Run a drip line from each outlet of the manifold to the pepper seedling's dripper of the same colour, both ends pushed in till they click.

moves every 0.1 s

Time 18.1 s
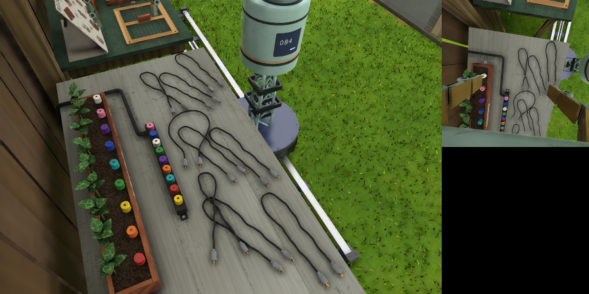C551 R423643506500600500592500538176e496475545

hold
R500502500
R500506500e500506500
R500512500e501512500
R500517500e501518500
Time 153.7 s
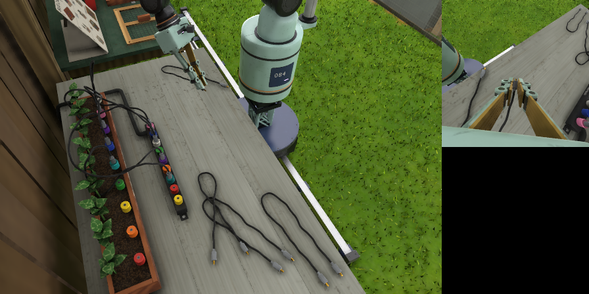C551 R481706497541587473457492410012e487525544

R490489472508486514500
R490488471508487515500
R490489469508488516500
R489490466507489517500
R488490463506489518500
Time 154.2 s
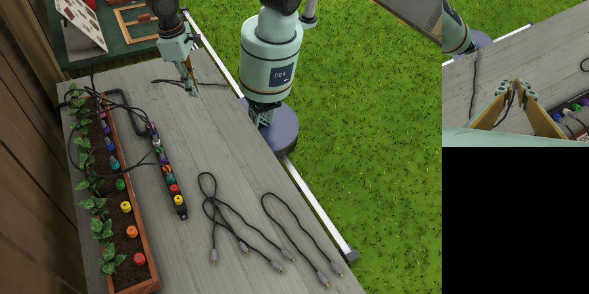C551 R474700479518598496481500402013e506520530

R487491462506490518500
R486492459505491519500
R485493458504491520500
R485495458502492521500
R485497459501493520500
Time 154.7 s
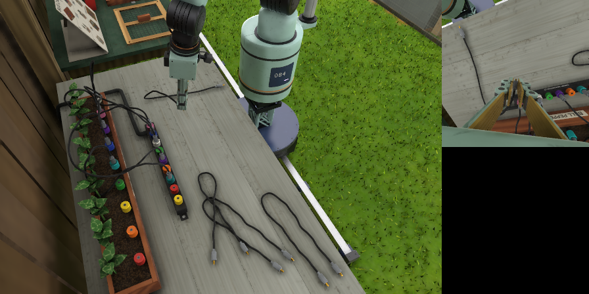C551 R466696457483598507497506400013e520521516

R486499461500494519500
R486500463499495519500
R486502465497495518500
R486504467497494517500
R487505471497494516500
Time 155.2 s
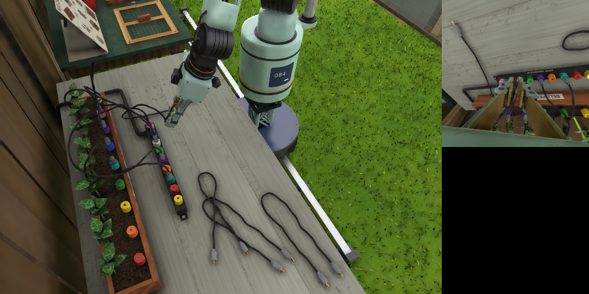C551 R458696436454589502505505400013e527527501

R488507475496495516500
R490508479495495514500
R491510482495496511500
R492512485496497508500
R493513489498497506500
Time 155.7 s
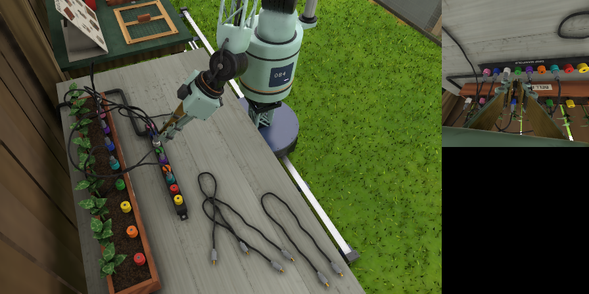C551 R453701425437577493512500401012e529534489

R494511495
R497508500
hold
R500501501
hold
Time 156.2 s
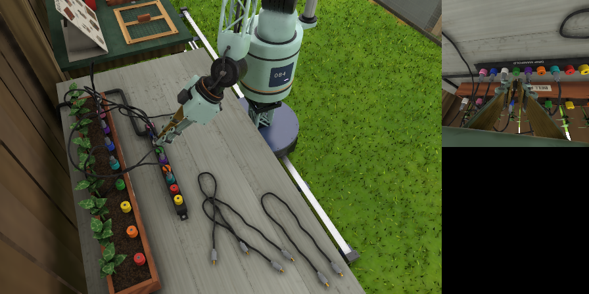C551 R452704424436576491513500401012e528537486

hold
hold
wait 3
R500501501
R499506501500501500500
R498512501
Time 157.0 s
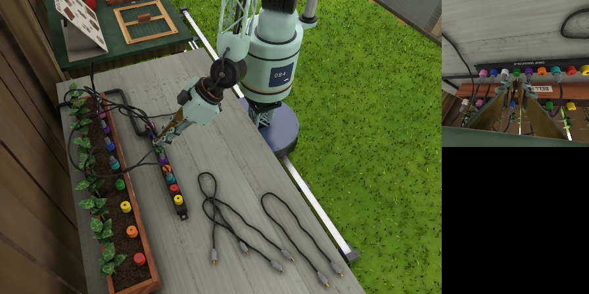C551 R452705424436576492512500401012e528538485

R498513501501501500500
R499509501
R500507500
R500507500
R501508500
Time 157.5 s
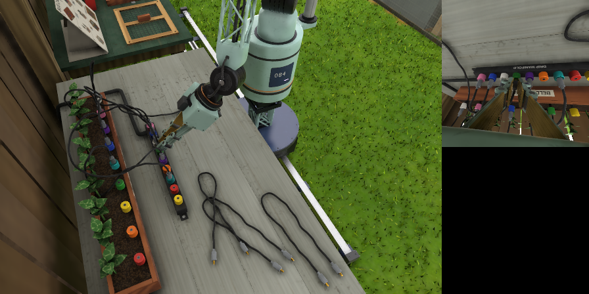C551 R452710424436576493511500401013e526541482

R500509501
R500511501
R500512501
R500509501501500498500
R500508502
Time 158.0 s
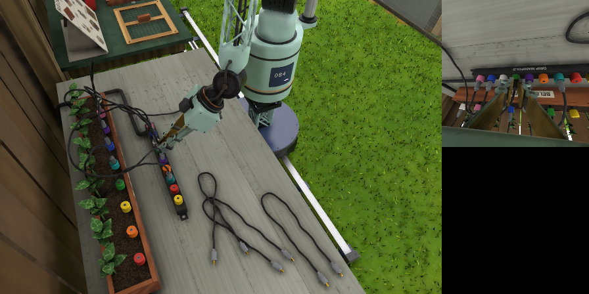C551 R452712424435575492512500401012e526543480

R500505502
R500502502
R500500502
R500499502
R500499502
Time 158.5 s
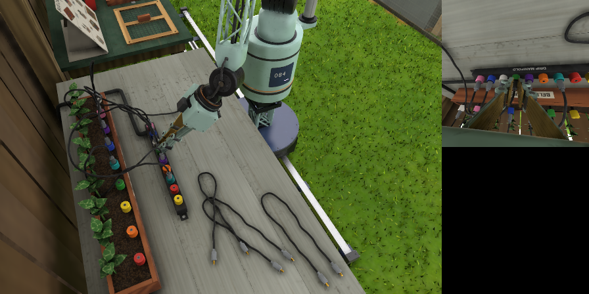C551 R452712424436577492512500401012e526542481

hold
hold
R500500500500500500500
hold
hold
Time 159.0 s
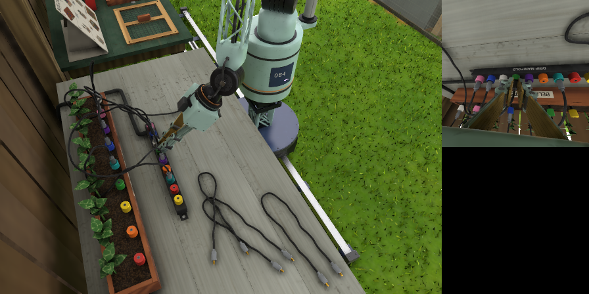C551 R452712424436577491513499401012e526542481

hold
hold
hold
hold
hold
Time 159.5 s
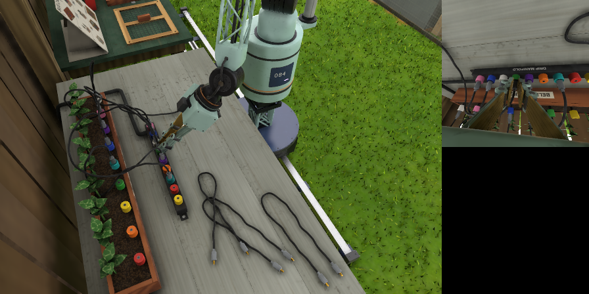C551 R452712424437577493512500401012e525542481

hold
hold
hold
hold
R500500500
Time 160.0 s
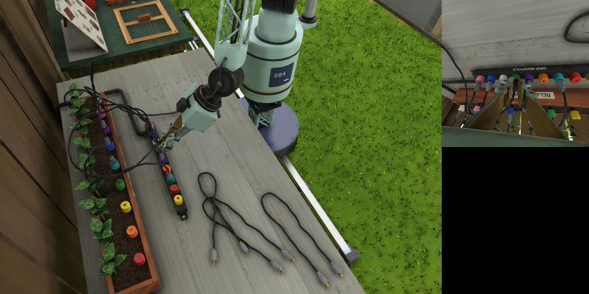C551 R452712424437577492512500401012e525542481

hold
R500500500501501499514
hold
hold
hold
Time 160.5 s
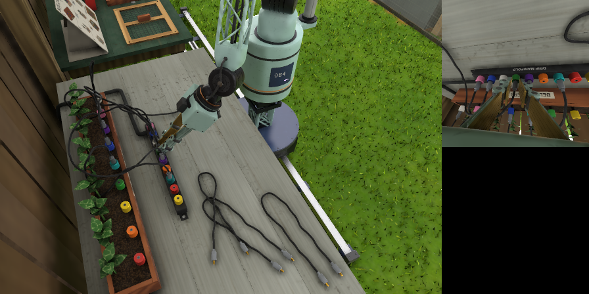C551 R452712424437577493511500401027e525542481

hold
hold
R502498501
R508489504500499501500
R516480510500498501500
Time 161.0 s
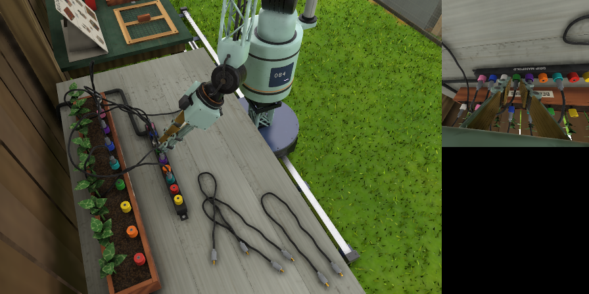C551 R454709425436577492513500401027e527540483

R523474518503497501500
R525474524508496500500
R521479525513497500500
R515485525517498499500
R513491524519498497500
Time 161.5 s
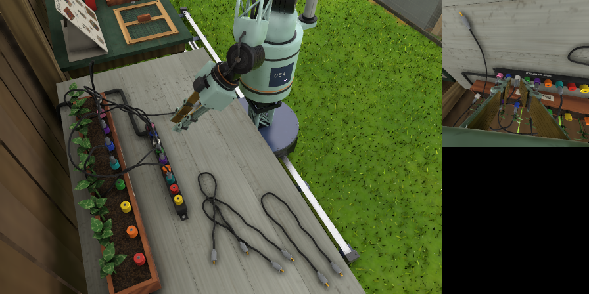C551 R465697438437578502520519404027e537530492

R511491526519499495500
R510494527518500493500
R509496528518501491500
R508497530518502488500
R507500530517503486500
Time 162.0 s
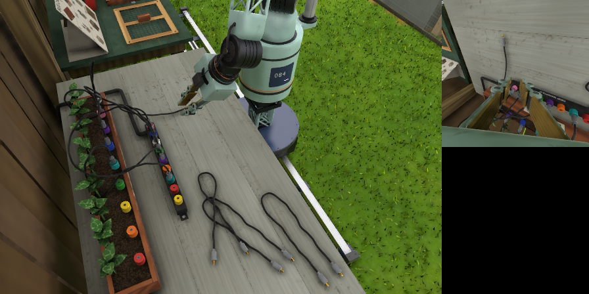C551 R471694453450582527527544414027e536528495

R505501530516503483500
R505503529515504480515
R503506530513505478500
R502508529511505475500
R500509528508506473500
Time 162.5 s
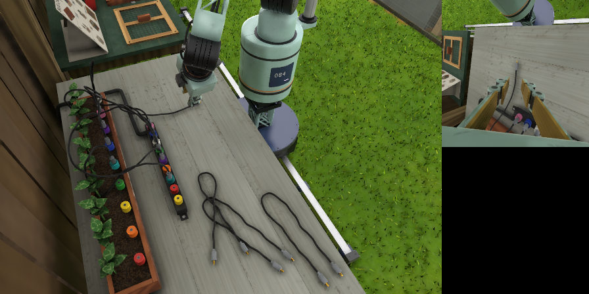C551 R473696470487587548541549423042e522532496

R500511526505507471500
R499513524502507470500
R498515523500508469500
R497516521497509469500
R496518519494509471500
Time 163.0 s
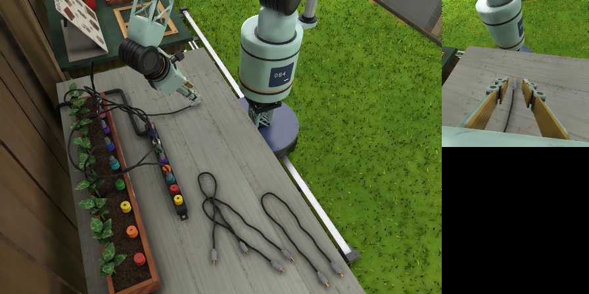C551 R473704482540580545551522417042e493543499

R498520518493509473500
R499524516494509476500
R500526513497507483500
R501525509500504490500
R503518504501501496500
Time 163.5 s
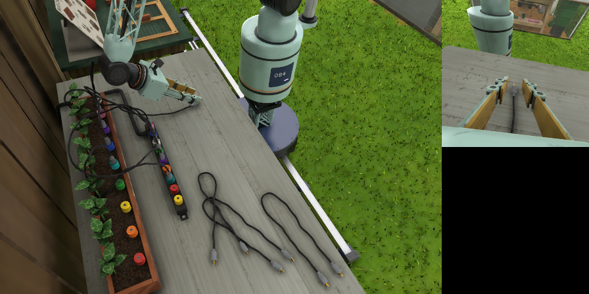C551 R473716489569565533544500410042e466562502

R502511502501500499500
R501504501
hold
hold
hold
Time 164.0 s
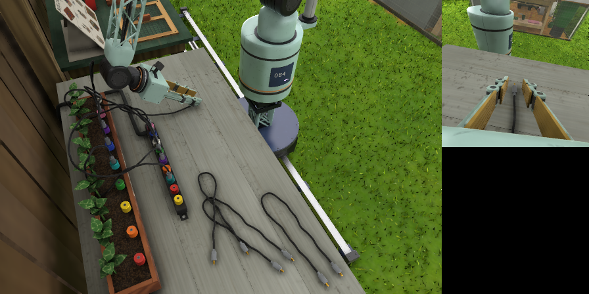C551 R473718489569564534544500410042e465565501

R497502498500501500493
R495504497500503500500
R497507499
R501509501
R502510500
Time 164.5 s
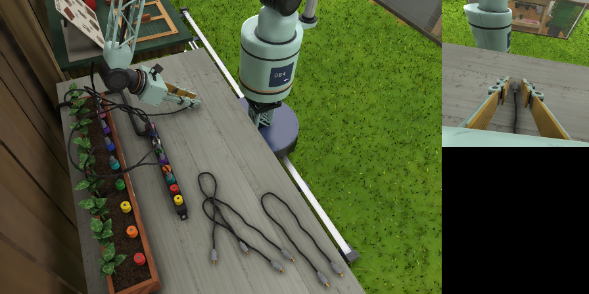C551 R472722489570564532541500409035e463567501

R501509500
R501506500
hold
hold
R500500500500501500465
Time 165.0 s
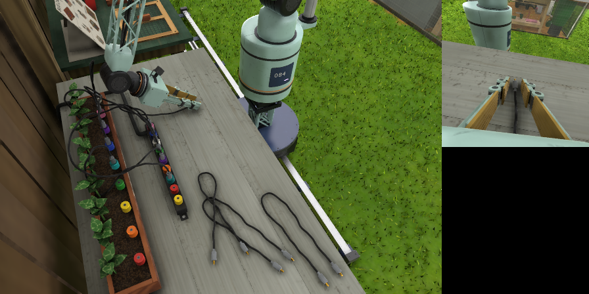C551 R472724489570564532541500409035e462569500

hold
hold
hold
hold
hold
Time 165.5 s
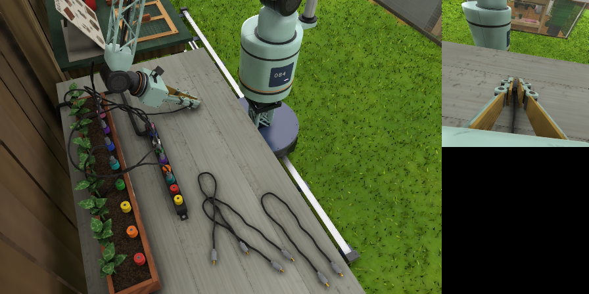C551 R472724489570564531541500409013e462569501

hold
hold
R500487500499499502500
R501473500498499503500
R503459498497499506500
R503452495497498509500
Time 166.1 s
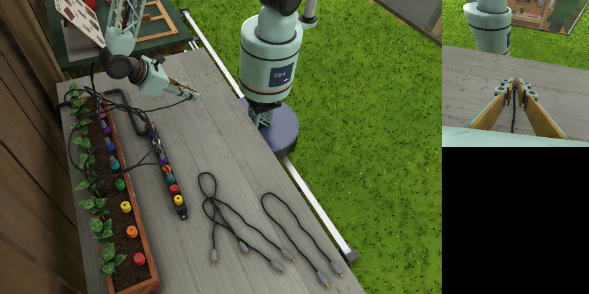C551 R473711488565570530542500409013e469558505

R505450490500496513500
R507454486502494517500
R510459481504493519500
R511463475504493522500
R510468469502493524500
